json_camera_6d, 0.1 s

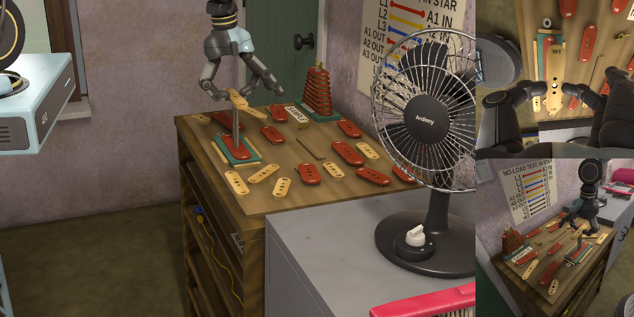R -6 -152 1462, 13 88 45, 95 -25 21, 23, tips 0 -25 157, 30 100 174, 0 22 160, -30 106 172. Camera 642, -1 -91 -42
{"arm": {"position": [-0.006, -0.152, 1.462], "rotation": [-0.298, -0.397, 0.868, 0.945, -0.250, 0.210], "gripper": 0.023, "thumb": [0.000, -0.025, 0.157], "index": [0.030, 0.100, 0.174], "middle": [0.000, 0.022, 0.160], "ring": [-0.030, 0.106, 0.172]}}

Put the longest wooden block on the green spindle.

{"arm": {"position": [-0.006, -0.146, 1.464], "rotation": [-0.298, -0.397, 0.868, 0.945, -0.250, 0.210], "gripper": 0.008, "thumb": [0.000, -0.022, 0.156], "index": [0.030, 0.100, 0.174], "middle": [0.000, 0.018, 0.158], "ring": [-0.030, 0.105, 0.172]}}
